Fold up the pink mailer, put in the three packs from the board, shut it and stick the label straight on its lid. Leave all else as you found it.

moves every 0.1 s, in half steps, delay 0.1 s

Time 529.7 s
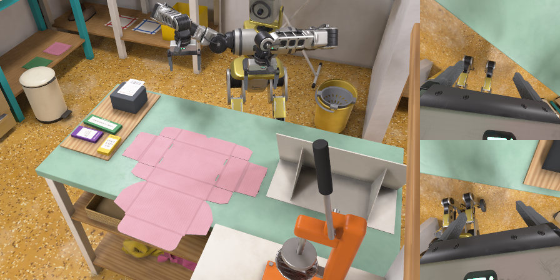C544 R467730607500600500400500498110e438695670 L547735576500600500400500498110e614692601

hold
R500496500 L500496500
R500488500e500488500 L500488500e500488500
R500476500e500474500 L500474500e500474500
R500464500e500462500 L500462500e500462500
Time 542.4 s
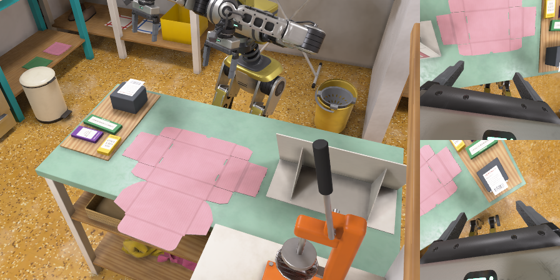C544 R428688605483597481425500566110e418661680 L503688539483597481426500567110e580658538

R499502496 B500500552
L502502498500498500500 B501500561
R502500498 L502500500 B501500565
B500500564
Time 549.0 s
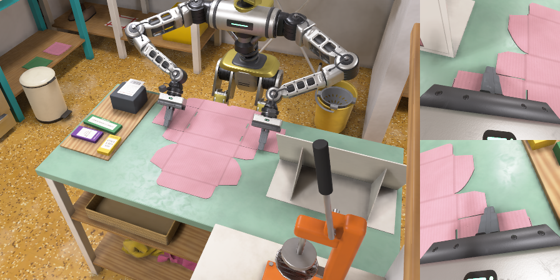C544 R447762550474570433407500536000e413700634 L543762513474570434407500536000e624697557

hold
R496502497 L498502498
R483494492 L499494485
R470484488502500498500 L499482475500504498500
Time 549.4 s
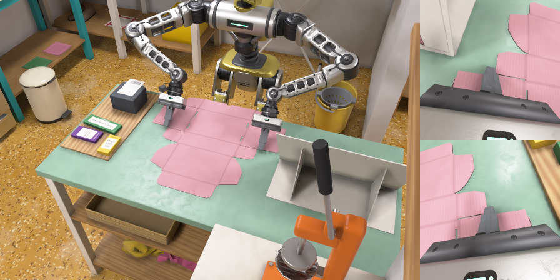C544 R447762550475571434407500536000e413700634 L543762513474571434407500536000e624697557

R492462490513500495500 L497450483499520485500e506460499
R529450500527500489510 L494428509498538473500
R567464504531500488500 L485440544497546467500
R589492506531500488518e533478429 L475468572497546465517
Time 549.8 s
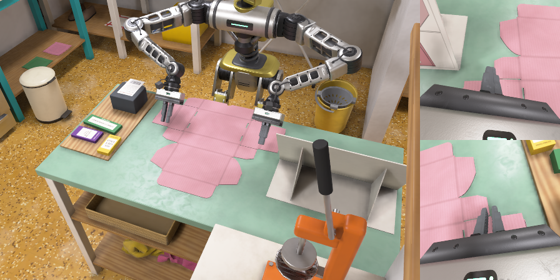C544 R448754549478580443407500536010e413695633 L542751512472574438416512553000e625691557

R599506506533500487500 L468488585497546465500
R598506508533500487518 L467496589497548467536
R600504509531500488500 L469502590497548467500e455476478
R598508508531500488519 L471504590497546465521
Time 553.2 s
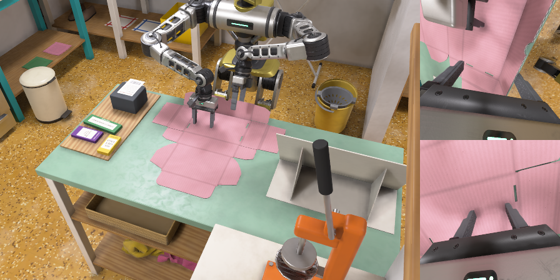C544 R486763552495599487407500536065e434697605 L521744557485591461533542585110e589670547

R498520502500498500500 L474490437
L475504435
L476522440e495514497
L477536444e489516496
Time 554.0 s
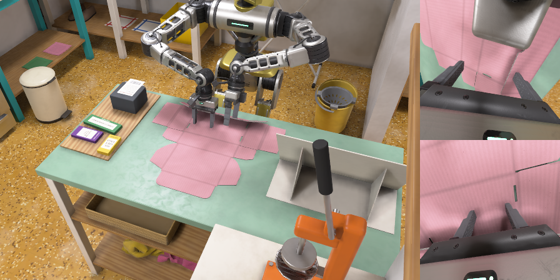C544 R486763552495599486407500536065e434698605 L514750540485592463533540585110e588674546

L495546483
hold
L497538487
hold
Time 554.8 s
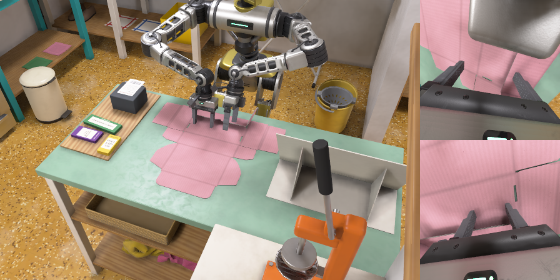C544 R486763552495599486407500536065e434698605 L513753538485592462533540585109e587676546

hold
hold
hold
L500488498
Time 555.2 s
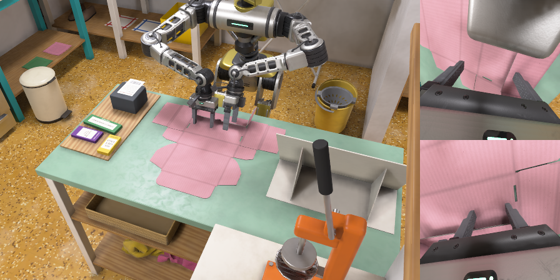C544 R486763552495599486407500536065e434698605 L513753538485591462533541585109e587676546

L502456502496498501477
L502432502498494502500
L505426505504486503460e512458511
L517436518513470505475e516462512
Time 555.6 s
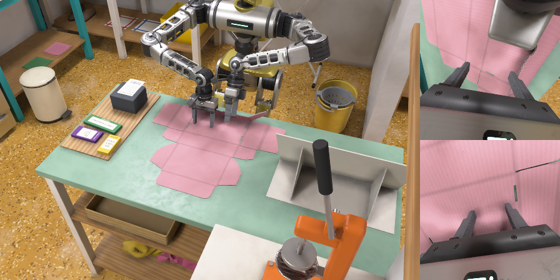C544 R486763552495599486407500536065e434697605 L514740540487592462528540587065e589670548

L528450530522454505471
L542476542527446506500
L553502550529444506475
L558516555529444506500
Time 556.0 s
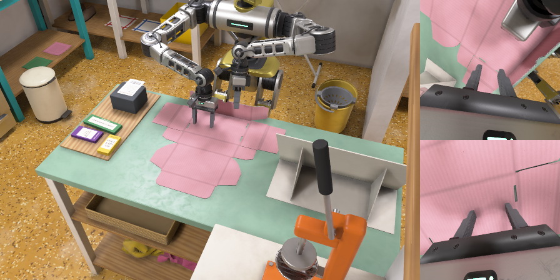C544 R486763552495599486407500536065e434698605 L521734547493596474497526596021e593667549

L558520555528444504490
L556520555528444504500e551512509
L554520554529444506500e556512514
L552524552529444506500
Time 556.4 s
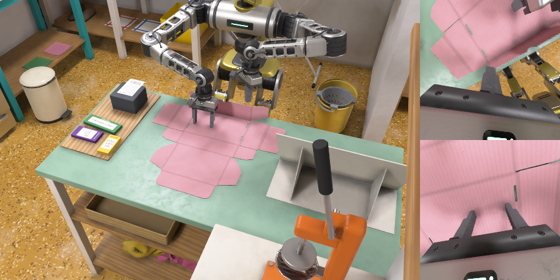C544 R486763552495599486407500536065e434697605 L535738561496600494452503587000e607670551

L547534549530446504500
L531550535528446504500
L516566522527444506500
L504574511529444506500
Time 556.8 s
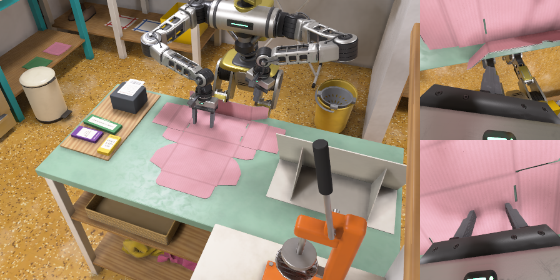C544 R486763552495599486407500536065e434697605 L542746569491599510424487564000e616676554

L502570498527448506500
L522544462517468508500
L540516425507490508500
L523500411497498504500e516494512
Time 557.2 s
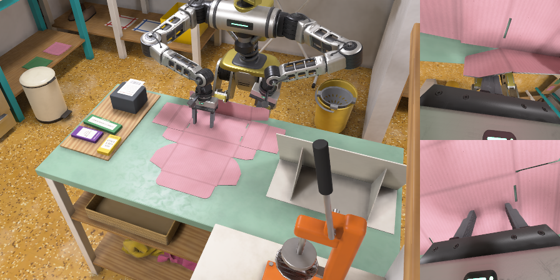C544 R486763552495599486407500536065e434697605 L546758564481596522410474535000e624685557

L489500418491498496500
L451500432483498492500
L426502452480498490500
L418500481480498490500
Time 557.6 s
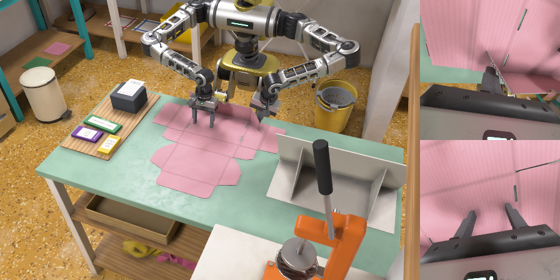C544 R486763552495599486407500536065e434697605 L542758549483598514409480535000e621684555

L423500506484498490500
L439500526489498492500e427486479
L455500540493500492500e435482486
L472502547
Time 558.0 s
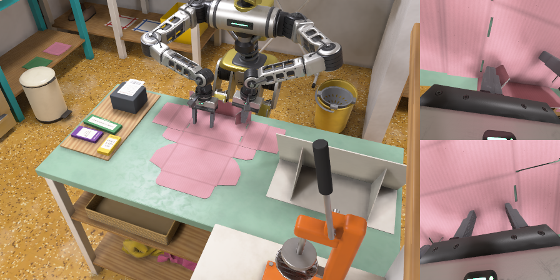C544 R486763552495599486407500536065e434697605 L526758552491600503407491536000e599680547

L487500540
L508500493496498507500
L528502447489498514500
L556504438485498521500
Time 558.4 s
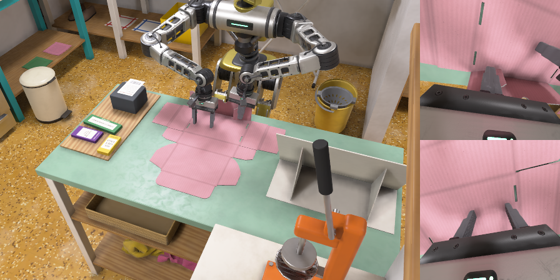C544 R486763552495599486407500536065e434698605 L527758552487599498407488536000e603680548

L567502453487498524500
L552502439494498509500
L524502415502500490500e498494500
L509502400506500481500e459486483
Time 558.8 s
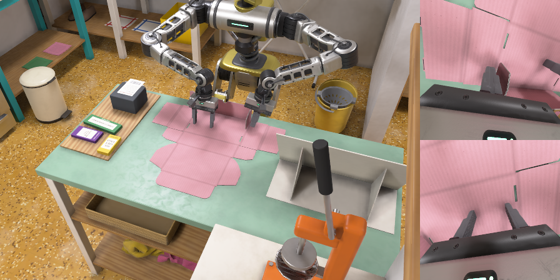C544 R486763552495599486407500536065e434698605 L538758541479597493408483536000e618683553

L509502400506500479500
L511502400506502479500
L508504402506502481500
L503516407503500484500
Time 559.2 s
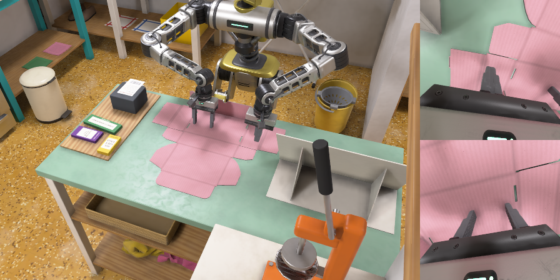C544 R486763552495599486407500536065e434698605 L540758519493600498407495536000e608681549

L501530418502500488500
L499532447
L497524475
L498514491
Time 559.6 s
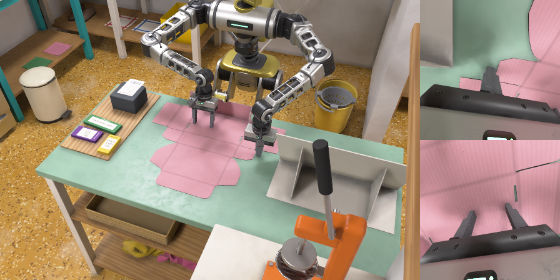C544 R486763552495599486407500536065e434698605 L540763505500600501407500536000e596686546

hold
hold
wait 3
L498502498
hold
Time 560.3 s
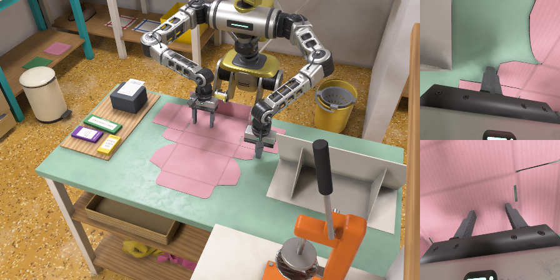C544 R486763552495599486407500536065e434698605 L540764505500600500407500536000e595687546

L498502498
L498502498
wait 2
L487504501
L477508503500502500500e480496498
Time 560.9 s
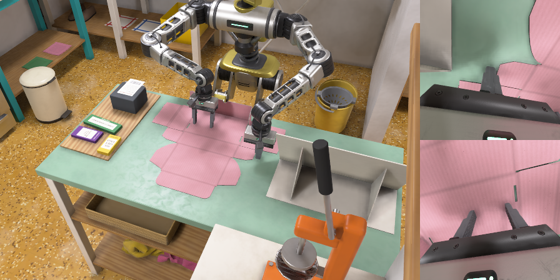C544 R486763552495599486407500536065e434698605 L540764505500600500407500536000e595687546

L479506502
L487502501
L489488502
L487472501
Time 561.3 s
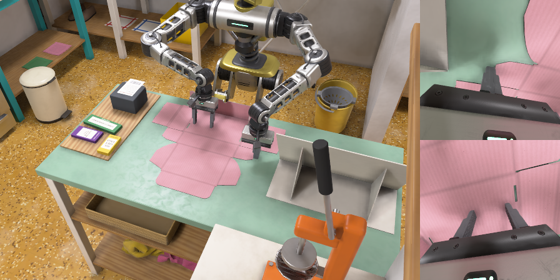C544 R486763552495599486407500536065e434697605 L538764505501600499407501537000e592686545

L485460505
L482458507
L473456511
L464456515
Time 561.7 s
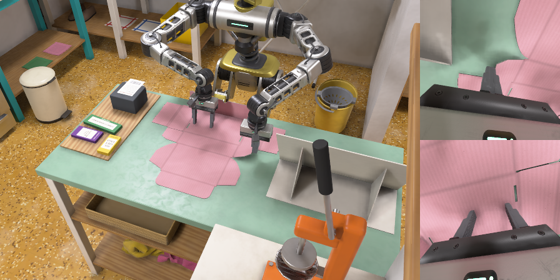C544 R486763552495599486407500536065e434697605 L535754506501600499407501537000e592682546

L454460517
L449470520
L442482523e461486500
L442496523
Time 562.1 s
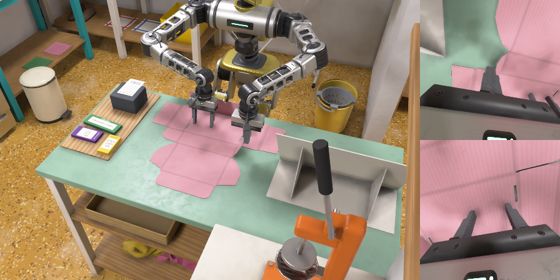C544 R486763552495599486407500536065e434697605 L527747509500600499407501537000e588679546

L447518520
L454530515
L451542518
L447548520
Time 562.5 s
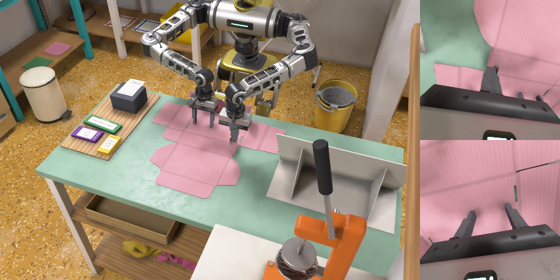C544 R486763552495599486407500536065e434697605 L516750513500600500407500537000e579680546

L456558517
L472556515498500502510
L498526530489500504507e519492498
L518490551480500508530e556458495
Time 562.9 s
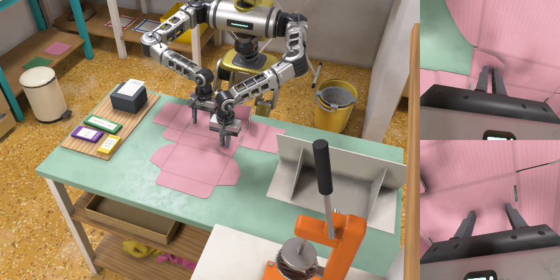C544 R486763552495599486407500536065e434697605 L508761518500600498407500537010e572686546

L536478561471500512500e578448498
L549484559468500514540e577452504
L560494547468500514540e574466507
L563502532468500514540
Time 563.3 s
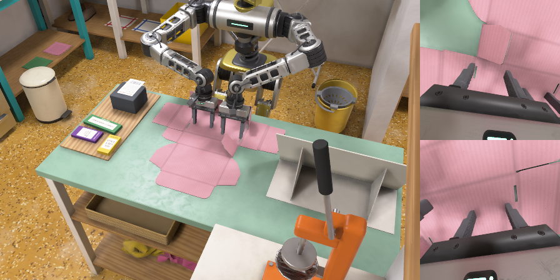C544 R486763552495599486407500536065e434697605 L517757530491597476407500537079e586677546

L553510519469500512530
R498518502 L537514508471500510500
R500506500502500500500 L515520495482500507500
R500488498502502500494 L499522485
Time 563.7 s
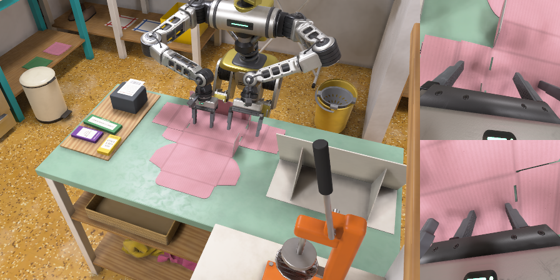C544 R486763552495599487407500536065e434697605 L527760533482587455407500537110e599677547

R502446500 L494520489500500500500
R504404509498500498477e491448502 L497518495
R505392526501500494500e481446512 L500522500
R504406542506498489478e472458525 L500532500
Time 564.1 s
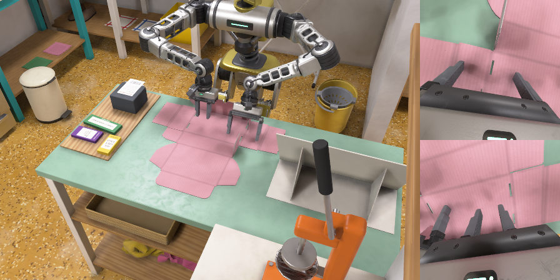C544 R487749553496599487407501537036e433692605 L526762531482587454407500537110e598679547

R495446571510498484500e456480544 L502534500
R490484596510498482486
R487504610510498480500
R489510612512498480500
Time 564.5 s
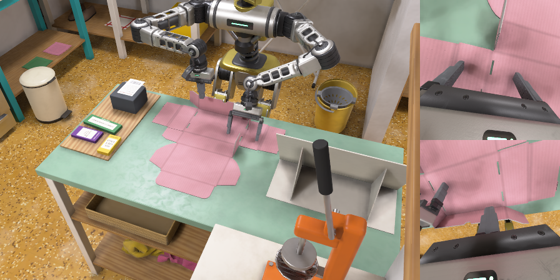C544 R485739571507599492407510536000e424687614 L526762531482587454407500537110e598679547

R491528602512498482500
R492550586512498482500
R497580553512498482500
R494594517510498482500e490546537
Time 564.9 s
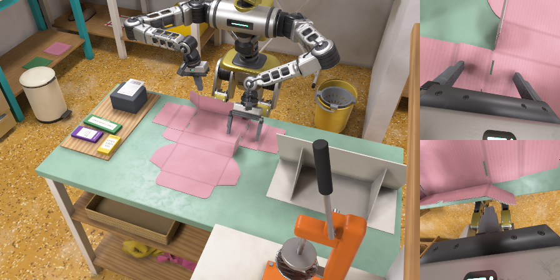C544 R483747591521598500409520536000e413693631 L526762531482587454407500537110e598679547

R457566491505498485500e486524548
R417524475500500490500e482500557
R420504451496502499500
R451500431496502509500
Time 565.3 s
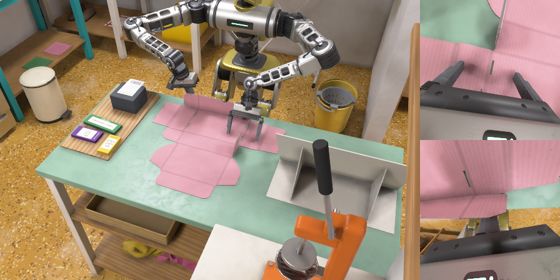C544 R471758587529596501411527536000e410698642 L526762531482587454407500537110e598679547

R489500416494502517500
R518500412491504523500
R543502429494504521500
R559502453496502518500
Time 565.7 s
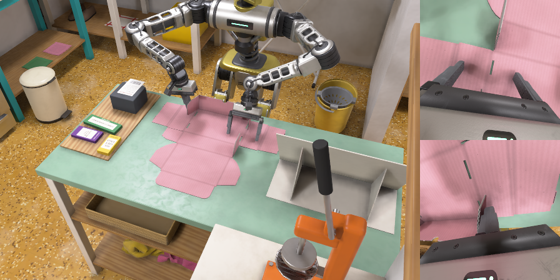C544 R472758572517598497409517536000e414698630 L526762531482587454407500537110e598679547

R562500476499500514500e540494435
R560500494500500510500e535492448
R553502511501500504500e525496467
R537502520500500500500
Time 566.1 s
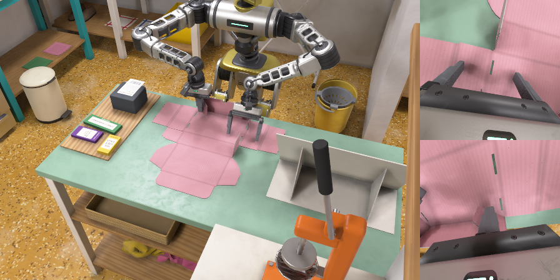C544 R487758570508600496407509537000e424697614 L526762531482587454407500537110e598679547

R490502500492502498500
R441502479484502497500
R418502491475502493500
R418502511473504492500
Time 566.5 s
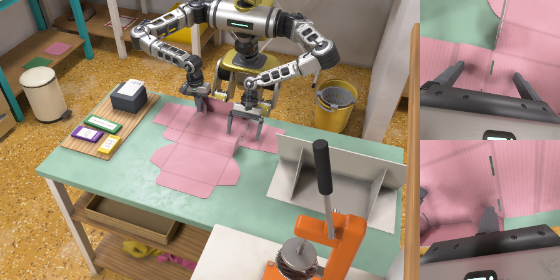C544 R480757569509599488408513537000e421697619 L526762531482587454407500537110e598679547

R420502491488502498500
R422504455509500506500
R424504433518498510500
R427504431520498510500e522484452
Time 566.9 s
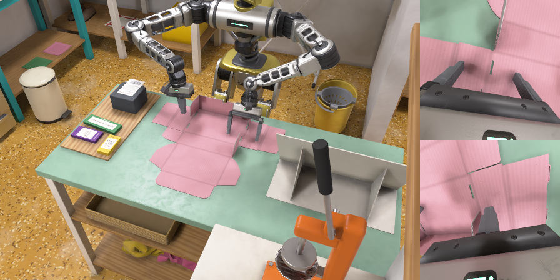C544 R463758564509598483408515537000e414697631 L526762531482587454407500537110e598679547

R424504433520498510500
R424504435518500510500
R432516437512500509500
R441528441509500506500
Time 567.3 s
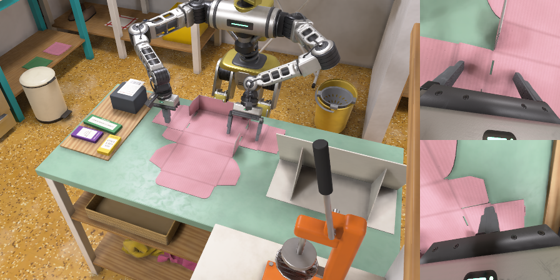C544 R446759549502600498407502537000e422695618 L526762531482587454407500537110e598679547

R464532460
R486526479
R496518491500500502500
hold
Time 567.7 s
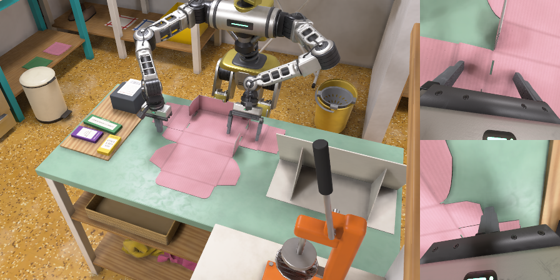C544 R441764544500600500407500537000e426698613 L526762531482587454407500537110e598679547

hold
hold
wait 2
R499504494
hold
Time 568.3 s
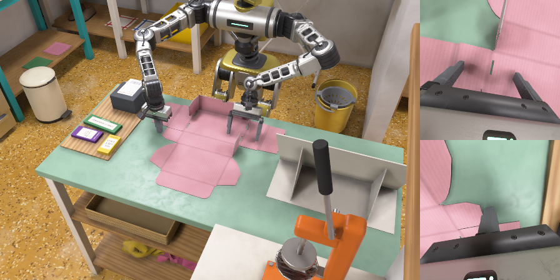C544 R441764543500600500407500537000e426698613 L526762531482587454407500537110e598679547

R499504496
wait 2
R510508492
R519510490
R519506490
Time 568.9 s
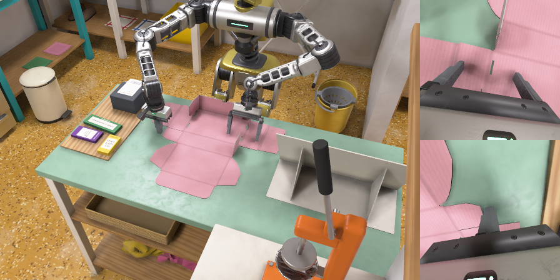C544 R442764543500600500407500537000e427698612 L526762531482587454407500537110e598679547

R509502494
R508488493
R509472494
R512462492e498476498
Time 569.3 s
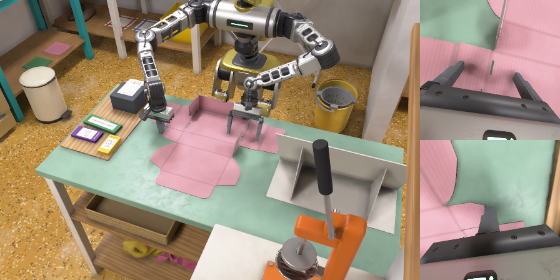C544 R443764542499600500407499537000e427698611 L526762531482587454407500537110e598679547

R516460491
R525456487
R534456483
R545460479
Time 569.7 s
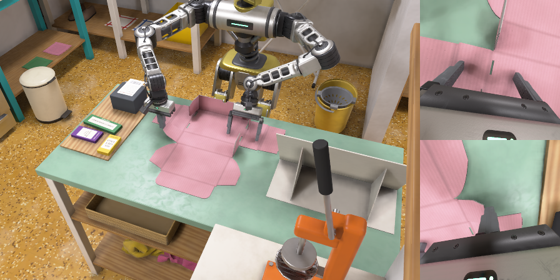C544 R447753541499600500407499537000e428692609 L526762531482587454407500537110e598679547

R550470478
R554482475
R556496475
R552518476
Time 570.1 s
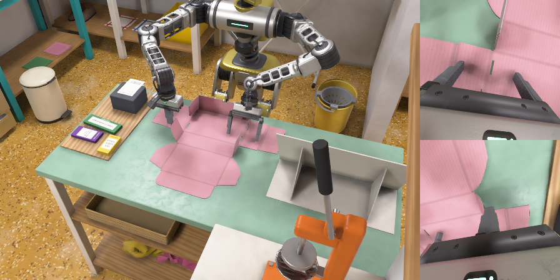C544 R455746537500600500407500537000e433690605 L526762531482587454407500537110e598679547

R543532478
R546544477e536514475
R552550476
R543558478
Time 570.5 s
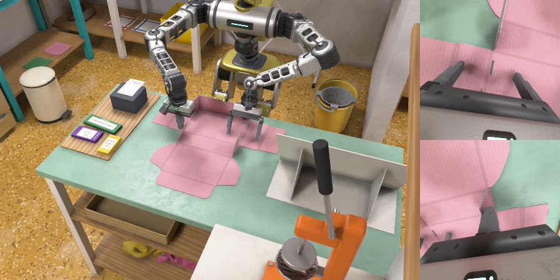C544 R466752533500600500407500537000e440692600 L526762531482587454407500537110e598679547

R526560483
R506534473
R492504460
R487492463
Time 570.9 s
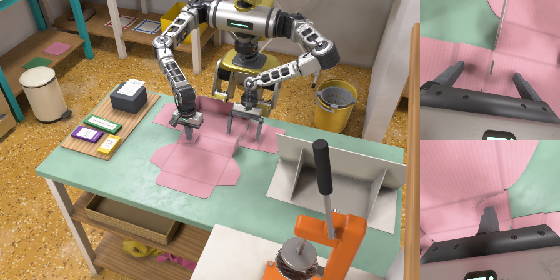C544 R472761528500600500407500537000e451697595 L526762531482587454407500537110e598679547

R486496470
R483498474
R483500476
R485500476
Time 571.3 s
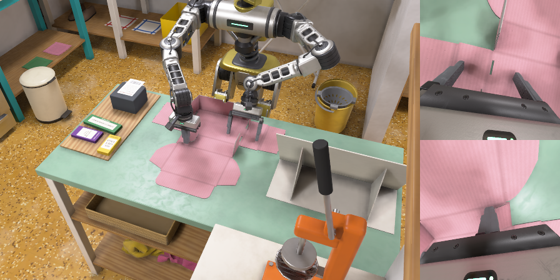C544 R470760522500600500407500537000e456697592 L526762531482587454407500537110e598679547

R483500472
R485500474
R476500489
R460502506
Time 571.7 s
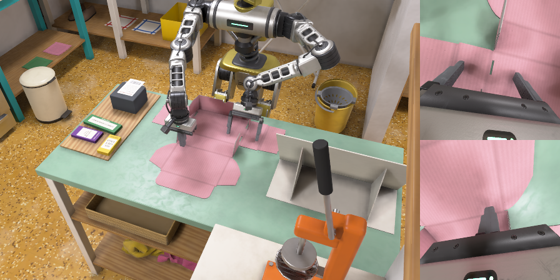C544 R467759518500600500407500537000e468697589 L526762531482587454407500537110e598679547

R448502516
R456500517
R477494514
R493492513
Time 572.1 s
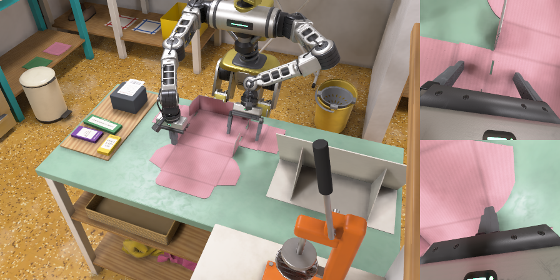C544 R457758521500600500407500537000e454696593 L526762531482587454407500537110e598679547

R503496515e461490518
R507496518500500500500
R507486516498500502500
R507474514493500503500
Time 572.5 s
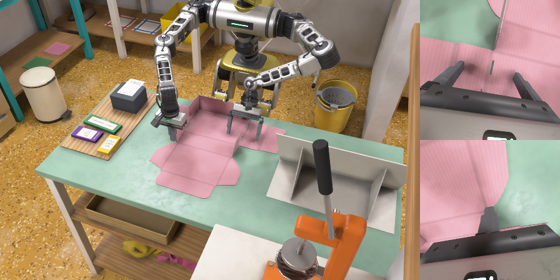C544 R458757524500600499407500537000e448695596 L526762531482587454407500537110e598679547

R510460519487500505500
R514456532480500508500
R519458547473500511500
R523468556476500509500e437474556 L502534500
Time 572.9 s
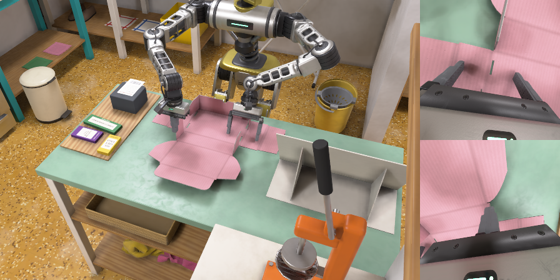C544 R460746530494599485407500537000e432689606 L526762532482587454407500537110e598679547

R528488563487498505500e456484542
R528502563496498501500e468494534
R525516558e479502524
R522524552504500499500e484506519
